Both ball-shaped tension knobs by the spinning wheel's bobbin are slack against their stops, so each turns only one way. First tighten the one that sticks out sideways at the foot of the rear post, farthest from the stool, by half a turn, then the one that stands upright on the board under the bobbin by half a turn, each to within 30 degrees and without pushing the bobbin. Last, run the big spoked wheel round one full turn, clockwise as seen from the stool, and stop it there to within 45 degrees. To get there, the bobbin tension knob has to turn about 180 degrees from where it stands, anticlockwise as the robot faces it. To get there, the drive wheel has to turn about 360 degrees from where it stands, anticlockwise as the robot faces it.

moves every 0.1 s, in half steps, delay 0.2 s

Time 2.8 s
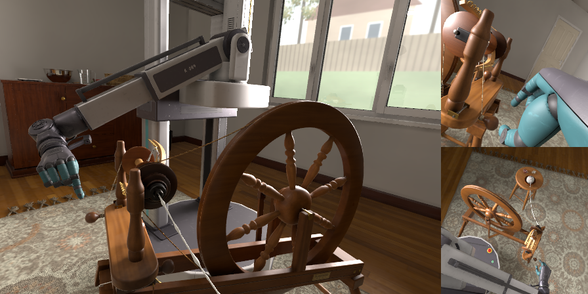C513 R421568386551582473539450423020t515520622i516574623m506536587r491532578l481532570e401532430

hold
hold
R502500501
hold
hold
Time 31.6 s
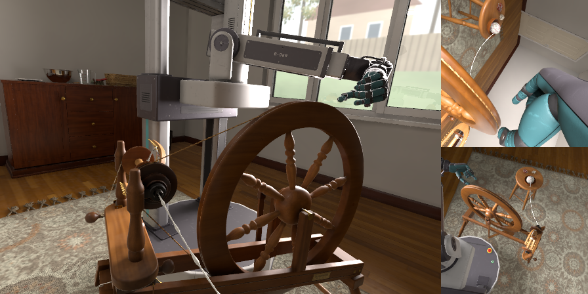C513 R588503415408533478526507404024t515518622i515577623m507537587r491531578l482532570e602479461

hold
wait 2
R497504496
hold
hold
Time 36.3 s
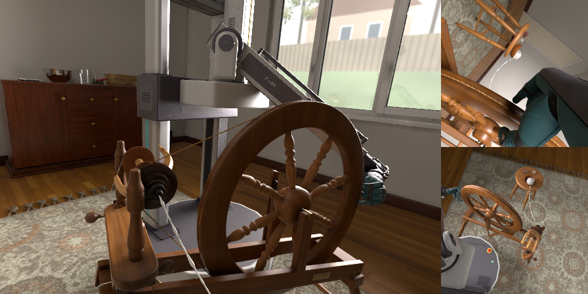C513 R616573432404511474526503404023t515518622i515578623m506535585r491530575l482531566e636551475

R464350479506500489500m500501501l500501502
R446358469507500490500l500501502
R432364462507500490500l500500503
R417376452506500489500
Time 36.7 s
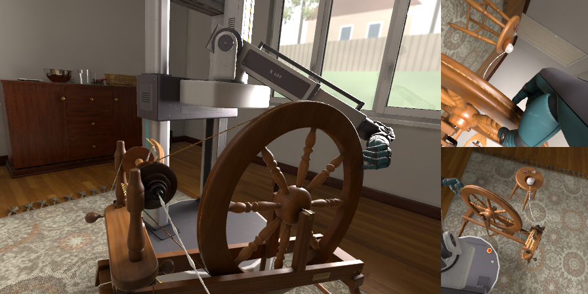C513 R608542428406522475526506404023t515519622i515577623m506536586r491531578l482533569e626517471

R408390447503500490500t500502500i500497500
R411416451504500493500t500504499i500493500r500500499l501500500
R425442458503500495500t501510498i501488499m500499497r500499496l501500497
R448466470502500496500t500502500i500497500m500500501r500500499l501500500
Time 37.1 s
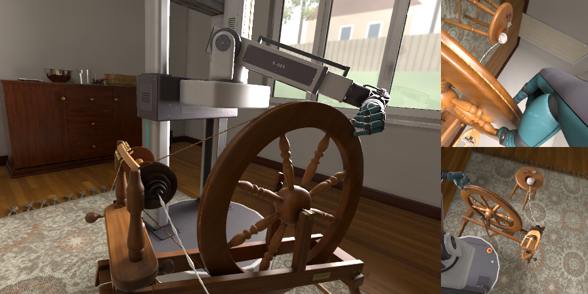C513 R590519419408531477526507404020t515520622i515574623m506536586r491531578l482532571e606493464

R467480481t500503500i500499500m500500501l500500501
R485494490t499504501
Rt500509500r500500501
Rt500505499i500491499m500500499r500500499
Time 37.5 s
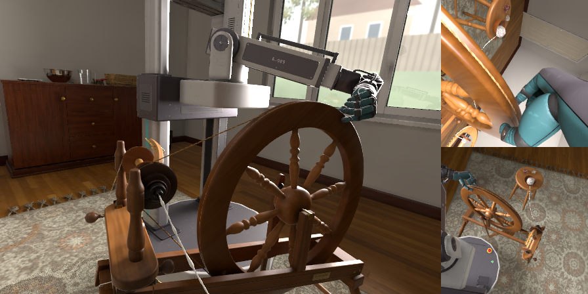C513 R582513415408533477527508404013t515525622i515570623m506536587r491531578l482532570e597487461

Rt502514495i503479496m500499497r500499496l501500498
R499502497t503526488i505467489m500498496l502499496
Rt504532484i507463485m500498496r500499496
R498502499501500498500m500498496r500499496l502500496
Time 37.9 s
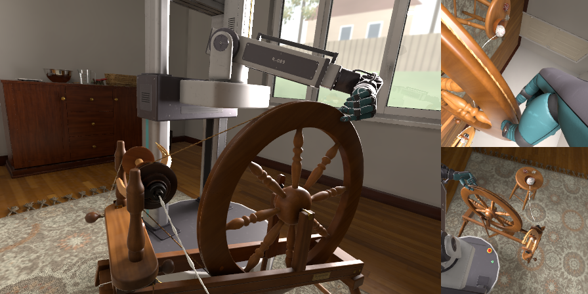C513 R582513415408532477527508404006t516529621i516566623m506535584r492531576l482532568e597487461

Rt503533484i505463485m500498496r500499496l502500496
Rm500499496r500499496
Rm501499496r500499496l501499496
R505506503t503529486i506465487m501499496r500499496l500499496
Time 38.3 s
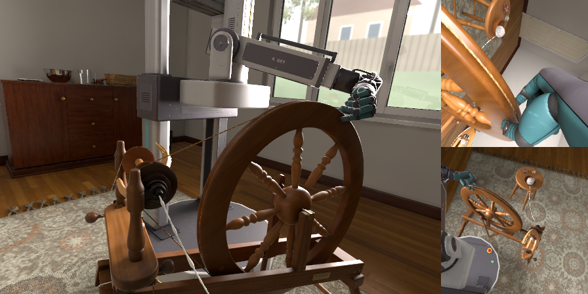C513 R582513414409533477527508404004t516530621i516565623m506533580r492530572l483531564e597487461

R531524514498500504500t503527488i505468489m500499496r500499496
R561546530498500508500t502520492i504476493
R595582548496502512500t501507498i502492499m500500501r500500501l500500501
R611614559493502512500t500501500i500501500m500501503r500501502l500500502
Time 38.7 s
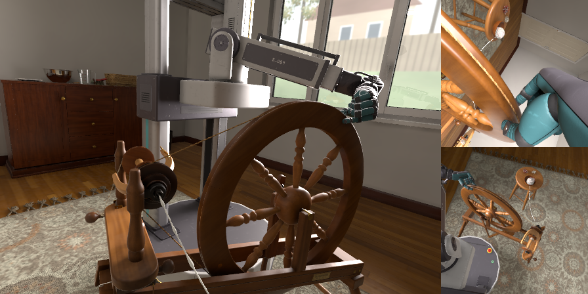C513 R589517418408530476527507404004t516530621i516565623m507532575r492529568l483530559e604492463

R608650557495500513500t499500500
R594676549494500515500t499500500i499501500
R569698536493502514500t500499500
R541700521493502512500t500497499i500502500
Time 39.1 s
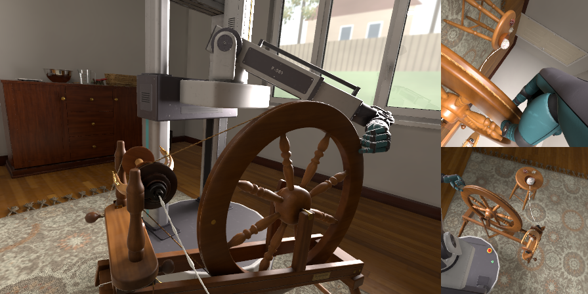C513 R611547429405518475527505404007t515528622i515568623m507533578r492529570l483530561e629524472

R512672507497500510500t500493500i500505500m500501503r500500502l500501503
R495624497499500506500t500491500i500509500r500501503
R493546496m500502505r499502504l499502505
R500470500502500496500i500504499r499501503l500501505
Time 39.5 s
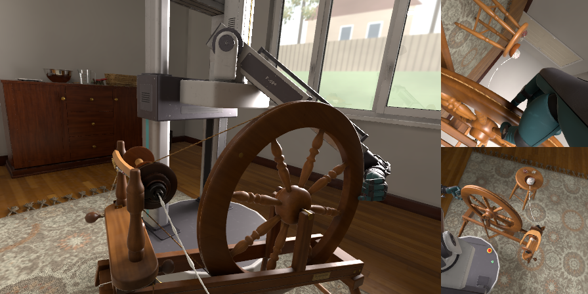C513 R616582432404508474526503403016t515523622i515573623m507534580r492530572l483531563e637560474

R501402498505500491500m500501503r499501503l499501504
R494364494507500488500m499501503r500500502
R478348486507500488500i500499500r500500502l500501502
R462350478507500488500m500501503r500500502l500501502
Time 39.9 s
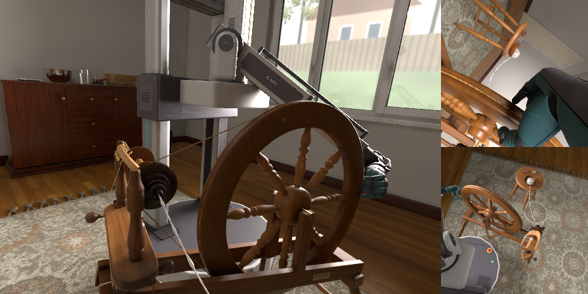C513 R615565432404514475526504403022t515519622i516577622m507535584r491531576l482532567e635542474

R446356469506500489500l501501503
R432364462506500489500m500501501l500500502
R417376452506500489500
R408392447505500491500t499501500i499499500l500500501
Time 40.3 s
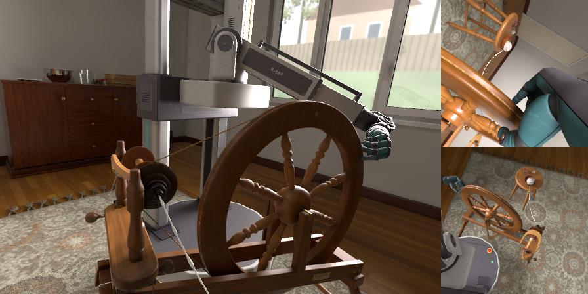C513 R605535426406524476526506404023t515519622i516576623m507536587r491531578l482532570e621510469

R411416451504500493500t500502500i500498500
R427442459503500495500t500510498i500490499m500499498r500499497l501500499
R448464470502498496500t500502500i500498500m500500501r500500499l500500501
R467480481t500503500i500497500m500500501
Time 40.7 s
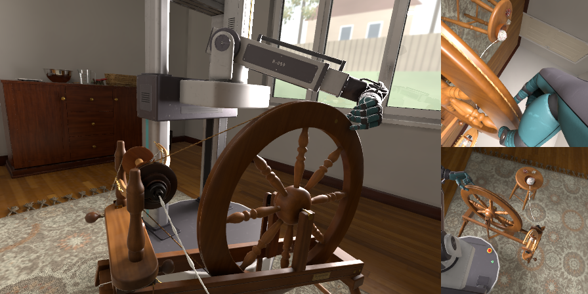C513 R587516417408532477526508404019t515521621i515574623m506536586r491531578l482532570e602490462

R485494490500500500500t500504501i500497500
Rt500508501i500492500
Rt500509501i500492500
Rt500503499i500499500m500500499l501500500
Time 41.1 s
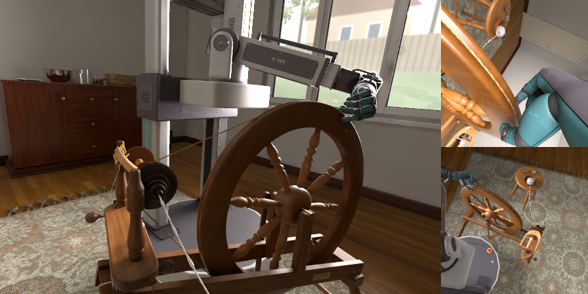C513 R582513415408533477527508404010t515527622i515568623m506536587r491531578l481532570e597487461

Rt501514494i502486497m500499496r500499496l501500498
Rt503526487i504473491m500498496l502499496
Rt504530485i506468488m500498496r500499496
Rt504532484i506468487m500498496r500499496l502500496
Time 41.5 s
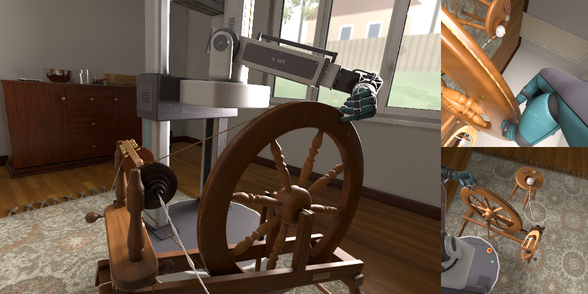C513 R582513415408533477527508404007t515530622i515567623m506536585r491531577l482532569e597487461

Rt504533484i506466487m500498496r500499496l502500496
Rm500499496r500499496
Rm500499496r500499496l501499496
Rm501499496r500499496l500499496
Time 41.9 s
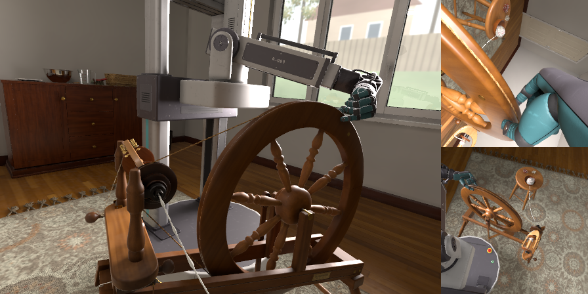C513 R582513415408533477527508404004t516530621i516566623m506533580r491530572l484531563e597487461

R503504499m501499496r500499496
R515514506499500502500m500499496r500499496l500500497
R535526516498500504500m500499496r500500496
R561548530499502506500
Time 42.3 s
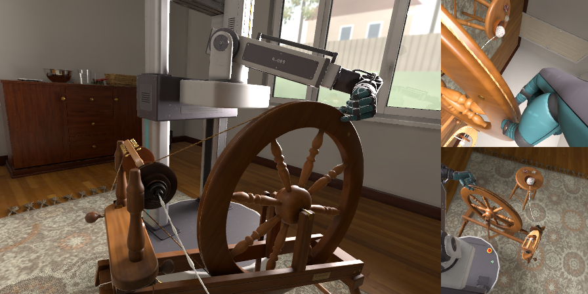C513 R584514415408532476527507404004t516530621i516566623m507532575r492528568l483530559e598488461

R579570539498502508500m500500497r500500497l501501499
R584586542497500510500
R576594540497500510500m500501498r500500497
R567602535498502508500
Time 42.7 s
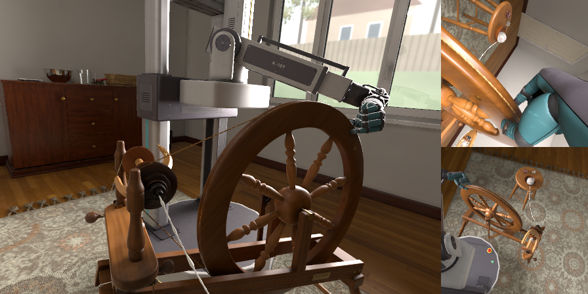C513 R599527423407526475527506404003t517530621i516566623m507532572r492528566l483531557e614502467

R558608531496502507500
R550616526496502507500t501531485m500500499
R539616521498502508500i506467487l500500501
R528602515499500506500t500529486i505467488
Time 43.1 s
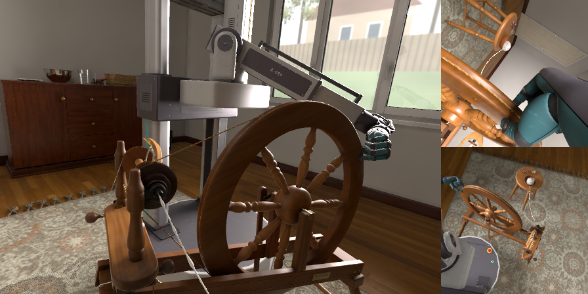C513 R611549430405518475526504404003t517531621i516567623m507533571r492528565l484531556e629526473

R518582509498500504500
R509558505499502502500t500528487i506468488
R505540503
R504520502
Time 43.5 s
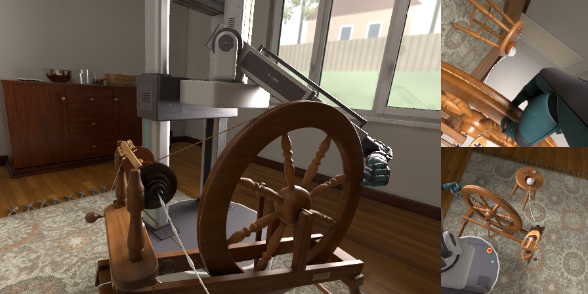C513 R615567432404513474526503404003t517532621i515567623m507533570r492528565l483531556e635544475

hold
R502500501502500501500i506465487
Rt500529486i506464486
hold
